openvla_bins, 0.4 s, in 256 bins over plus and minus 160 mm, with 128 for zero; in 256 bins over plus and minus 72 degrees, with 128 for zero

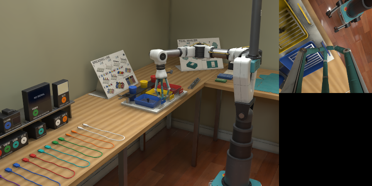R 158 36 2343, 8 96 28, -3 29 -96, 0, tips 0 -6 199, 8 5 200, -5 2 199. Base. Camera 1794, 0 -93 -35

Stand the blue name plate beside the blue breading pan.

124 129 126 128 128 128 5 128 128 128 128 128 128 128 128 128 128 128 128
